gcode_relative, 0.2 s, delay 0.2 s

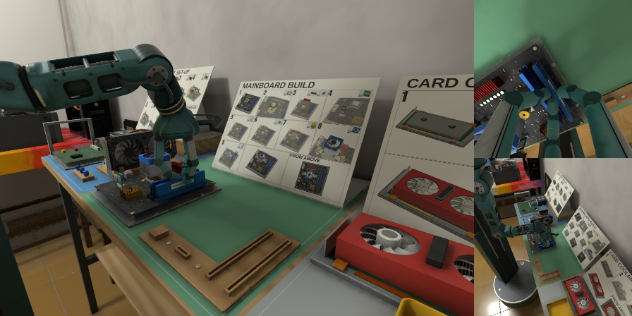R 307 206 858, 2 -3 -100, -18 -98 2, 11, tips 0 -13 150, 15 9 152, -9 5 150. Base. Camera 480 -314 1060, -8 95 -29, 100 8 -2

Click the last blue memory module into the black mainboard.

G91 G1 X0.0 Y0.2 Z7.2 A0.0 B0.0 C0.0 S21.3
M100 (thumb) 0.0 5.6 -2.6
M100 (index) -3.5 -2.8 -1.9
M100 (middle) 8.0 -4.4 -3.2
